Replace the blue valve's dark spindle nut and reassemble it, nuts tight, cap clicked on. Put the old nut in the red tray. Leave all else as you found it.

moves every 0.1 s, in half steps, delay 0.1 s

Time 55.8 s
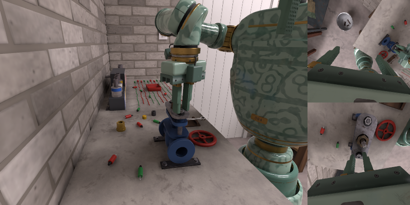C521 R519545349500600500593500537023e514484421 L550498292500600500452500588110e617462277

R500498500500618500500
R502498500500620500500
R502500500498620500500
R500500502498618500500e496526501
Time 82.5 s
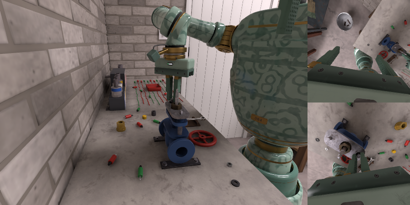C521 R515545371501600500417501556012e511475443 L550498292500600500452500588110e617463277

hold
hold
R502500500
R502500500500526500500
R502500502500574500500
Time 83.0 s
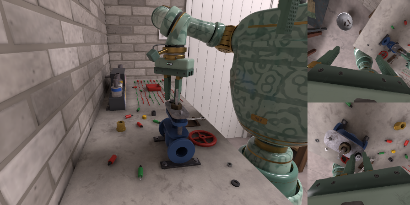C521 R515545371500600500418500557023e511475442 L550498292500600500452501588110e617463277

R502498502500608500500
R502498502500618500500
R500500500498618500500
R500500500498620500500e494524503
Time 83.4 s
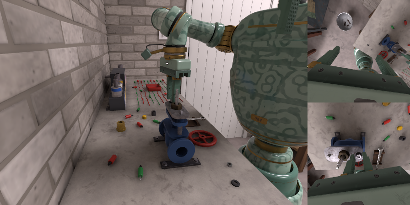C521 R515545371500600500473500596023e511477442 L550498292500600500452501588110e617463277

R502500502500620500500
R502500502500620500500
R502498500498618500500
R500498500498618500500
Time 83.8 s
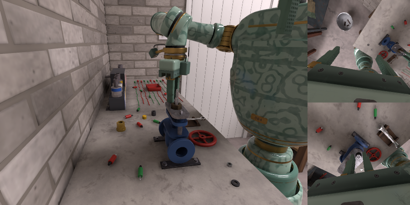C521 R515545371500600500568500574023e510482443 L550498292500600500452500588110e617462277

R500500502500618500500
R500500500500620500500
R502498500498620500500
R502500500498618500500
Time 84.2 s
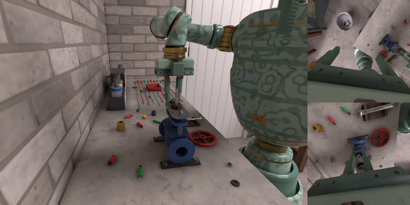C521 R515545371500600500600500504023e509485443 L550498292500600500452500588110e617462277

R502500502500618500500
R502500500500618500500
R500498500500618500500
R500500502500620500500
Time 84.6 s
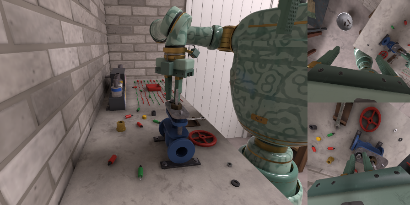C521 R515545371500600500557500418023e508491443 L550498292500600500452500588110e617462277

R500500502500620500500e498532498
R502500500500618500500
R502498500500618500500
R502498500500618500500
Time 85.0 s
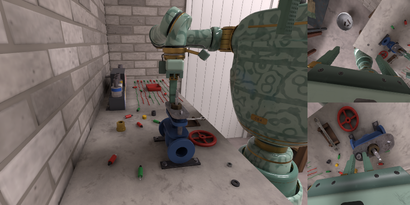C521 R515545372500600500482500402023e508496443 L550498292500600500452501588110e617463277

R502500502500618500500
R500500502500620500500
R500500500500620500500
R500498500500618500500
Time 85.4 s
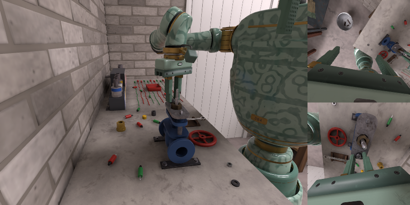C521 R515545372500600500412500453023e508501442 L550498292500600500452501588110e617463277

R500498502500618500500
R502500502498618500500e505536495
R502500500500592500500
R502500500500544500500
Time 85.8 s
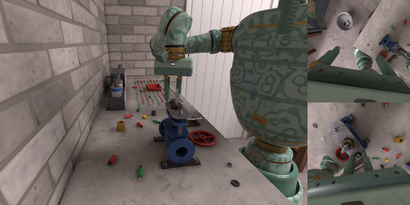C521 R515545372500600500408500539023e509508441 L550498292500600500452501588110e617463277

hold
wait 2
R500498500
hold
hold
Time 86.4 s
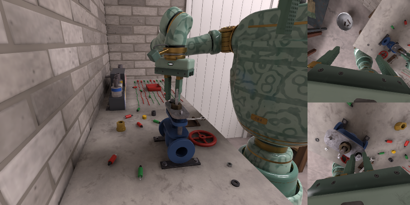C521 R515545372500600500417500556023e509509441 L550498292500600500452500588110e617463277

hold
R500498502500500500477
hold
hold
hold
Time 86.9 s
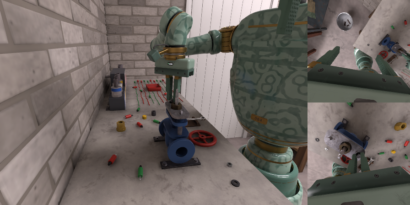C521 R515545372500600500417500556011e509509441 L550498292500600500452500588110e617463277

R500498500500474500500
R500498500500426502500
R500498500500394502500
R500498500502382502500
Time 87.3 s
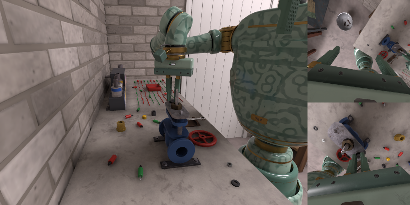C521 R515545372500600499401501513011e509506442 L550498292500600500452501588110e617463277

R500498500502380502500
R500498502500382502500e499476504
R500498502500382502500
R500498500500380502500
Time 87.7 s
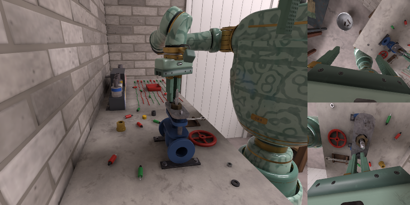C521 R515545372501600500428500430011e508500443 L550498292500600500452500588110e617462277

R500498500500382502500
R500498500500382502500
R500498500500380502500
R500498500500380502500
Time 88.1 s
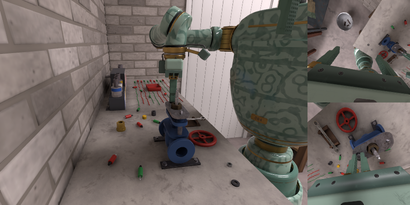C521 R515545372501600500499500400011e508495443 L550498292500600500452501588110e617462277

R500498500500382502500
R500498500500382502500
R500498500500382502500
R500498500500382500500
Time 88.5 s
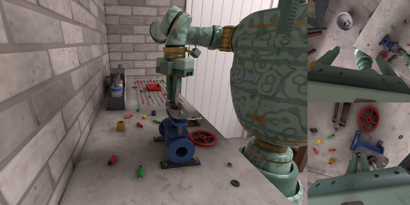C521 R515545372500600500577500436011e508489444 L550498292500600500452501588110e617462277

R500498500500380500500
R500498500500380500500
R500498500500382502500
R500498500500382502500
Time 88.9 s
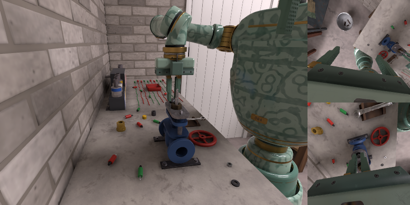C521 R515544372500600500598500521011e509484444 L550498292500600500452501588110e617462277

R500498500500380502500
R500498500500380502500
R500498500500382502500
R500498500500382500500
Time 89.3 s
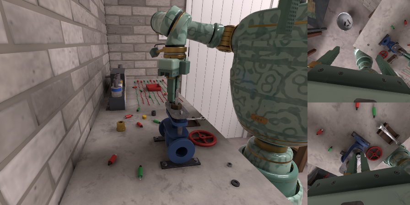C521 R515544372500600500534500594011e510479443 L550498292500600500452501588110e617462277

R500498500500380500500
R500498500500380502500
R500498500500382502500
R500498500502382502500
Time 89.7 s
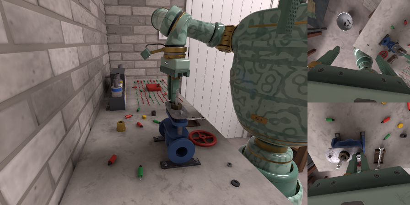C521 R515544371500600500458500591011e511477443 L550498292500600500452501588110e617462277

R500498500500408502500
R500498500500456500500
R500498500500488500500
hold
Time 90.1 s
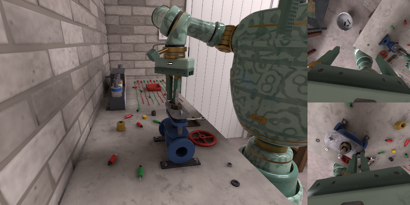C521 R515544371500600500418500557011e511475442 L550498292500600500452501588110e617462277

hold
hold
R500498500500500502512
hold
hold
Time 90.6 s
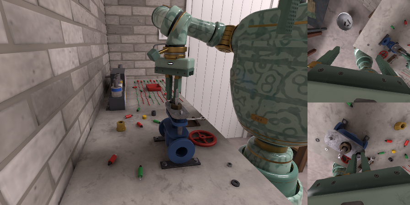C521 R515544371500600500417500556023e511475442 L550498292500600500452501588110e617462277

hold
R500500502500528500500
R502500502500576500500
R502500502500608500500
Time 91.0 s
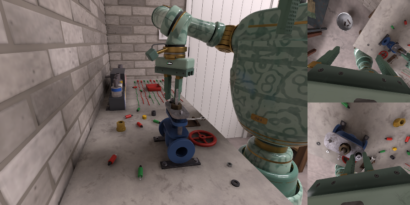C521 R515544371500600500427500569023e511475442 L550498292500600500452500588110e617462277

R502500502498616498500
R500500500498618500500
R500500502500620500500
R502498500500620500500e494524503
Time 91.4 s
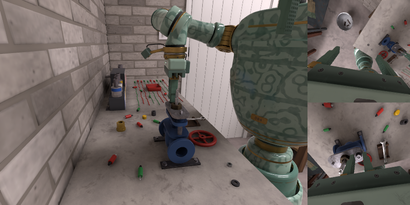C521 R515544371500600500506500600023e511478443 L550498292500600500452501588110e617462277

R502498500498620500500
R500500502498618500500
R500500502500618500500
R502500500500620500500
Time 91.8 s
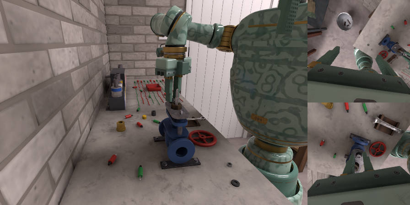C521 R515544372500600500582500557023e509482443 L550498292500600500452500588110e617462277

R502500500500620500500
R502498500498618500500
R502498500498618500500
R500500502500618500500
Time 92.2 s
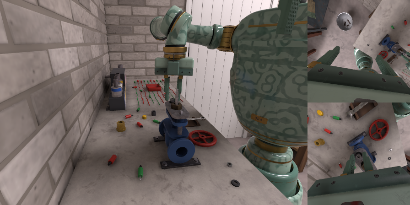C521 R515544371500600500596500471023e509486443 L550498292500600500452500588110e617462277

R500500500500618500500
R502498500500620500500
R502500502500620500500
R500500502500618500500
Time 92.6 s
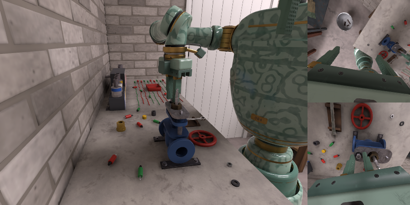C521 R515544371500600500537500407023e508491443 L550498292500600500452500588110e617462277

R500500500500618500500
R500498500500618500500
R502498500500618500500
R502500502500618500500e500534498
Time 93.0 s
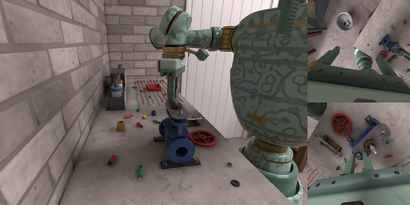C521 R515544372500600500441500419023e508497443 L550498292500600500452500588110e617462277

R502500502500618500500
R500500500500618500500
R500498500500620502500
R500498500500620502500
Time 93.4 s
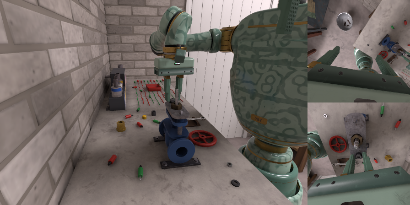C521 R515544372500600500401500484023e508503442 L550498292500600500452501588110e617463277

R502500500498618500500
R502500502498592500500e505534493
R500500502500544500500
hold
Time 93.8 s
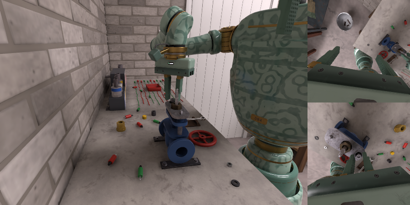C521 R515545372500600500418500557023e509510440 L550498292500600500452501588110e617463277

R500498500500500500500
hold
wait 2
R502500500500500500476
hold
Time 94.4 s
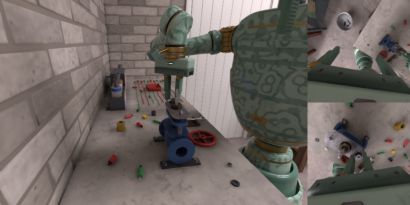C521 R515544372500600500418500557012e509510440 L550498292500600500452501588110e617463277

hold
hold
R500498502500472500500
R500498502500426500500
R500498500500392500500
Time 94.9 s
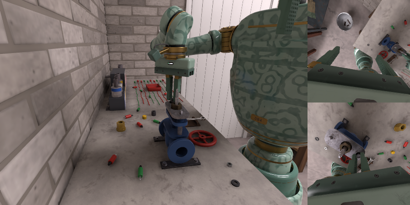C521 R515544372500600500413500550012e509509441 L550498292500600500452500588110e617463277

R500498500502382500500
R500498500502380502500
R500498502500380502500
R500498502500382500500
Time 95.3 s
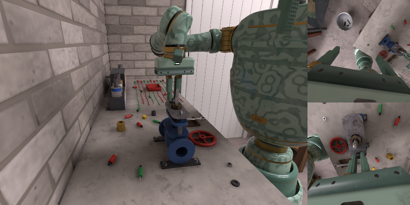C521 R515544372500600500405500468012e508503442 L550498292500600500452501588110e617463277

R500498500500382502500
R500498500500382502500
R500498500500382502500
R500498500500380502500
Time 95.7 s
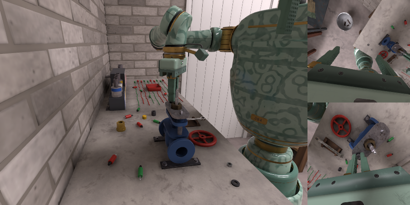C521 R515544372501600500466500406012e508496443 L550498292500600500452501588110e617463277

R500498500500380502500
R500498500500382502500
R500498500500382502500
R500498500500380502500
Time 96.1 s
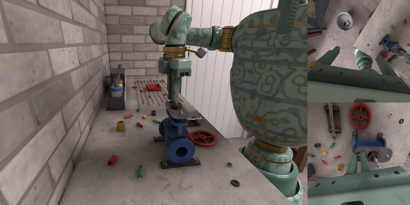C521 R515544372501600500552500415012e508490443 L550498292500600500452501588110e617463277

R500498500500380502500
R500498500500382500500
R500498500500382500500
R500498500500382502500
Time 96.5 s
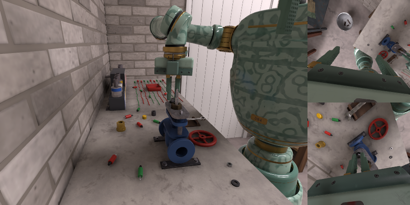C521 R515544372501600500599500487012e509485443 L550498292500600500452501588110e617463277

R500498500500382500500
R500498500500380500500
R500498500500380502500
R500498500500382500500
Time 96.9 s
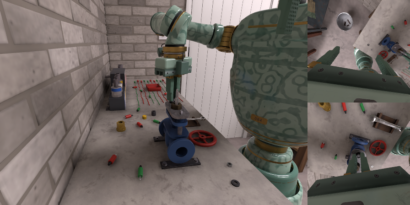C521 R515544372500600500563500577012e510480443 L550498292500600500452501588110e617463277

R500498500500382500500
R500498500500380502500
R500498500500380502500
R500498500500382500500
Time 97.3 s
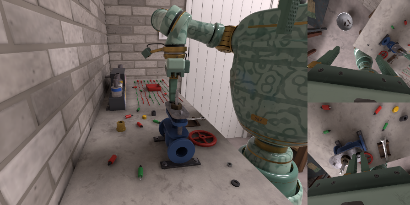C521 R515544371500600500490500599012e510477443 L550498292500600500452501588110e617463277

R500498500500382500500
R500498500500408502500
R500498500500454502500
hold
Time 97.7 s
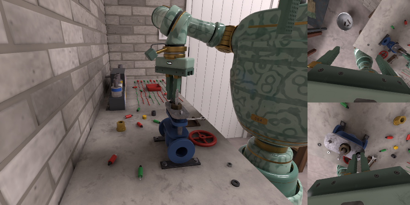C521 R515544371500600500421500561012e511475443 L550498292500600500452501588110e617463277

hold
hold
hold
R500498502500500500511
hold
